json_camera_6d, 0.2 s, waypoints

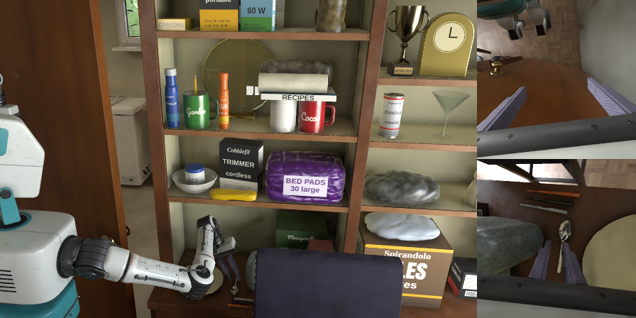R -13 470 1528, 42 86 29, -90 35 25, 22. L -832 -29 1382, 0 93 37, -99 -5 11, 128. Camera 1047, 0 -93 -37
{"right": {"position": [-0.013, 0.470, 1.528], "rotation": [-0.111, 0.368, -0.923, -0.902, 0.353, 0.250], "gripper": 0.022}, "left": {"position": [-0.832, -0.029, 1.382], "rotation": [-0.119, 0.366, -0.923, -0.993, -0.046, 0.110], "gripper": 0.128}}

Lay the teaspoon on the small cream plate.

{"right": {"position": [-0.013, 0.477, 1.539], "rotation": [-0.120, 0.368, -0.922, -0.901, 0.350, 0.257], "gripper": 0.014}, "left": {"position": [-0.832, -0.029, 1.382], "rotation": [-0.119, 0.365, -0.923, -0.993, -0.046, 0.110], "gripper": 0.128}}
